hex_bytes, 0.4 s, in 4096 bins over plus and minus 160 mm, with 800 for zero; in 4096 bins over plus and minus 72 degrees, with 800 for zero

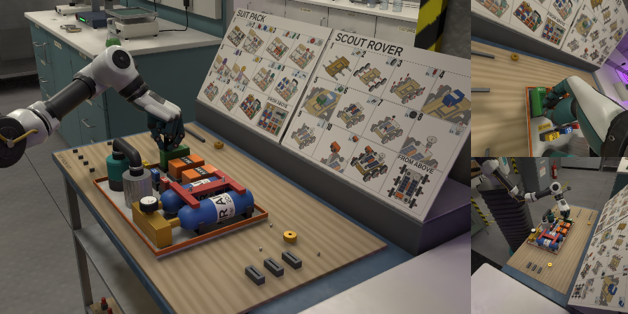R -165 471 1105, 0 100 0, 100 0 -1, 5, tips 14 35 124, 24 55 126, 7 56 125, -10 42 56, -22 42 51. Base. Camera 535, 0 42 91, 100 0 0

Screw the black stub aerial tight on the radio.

8028018048017F69FCFFF800800800800800800800800800800800800800800800800800800
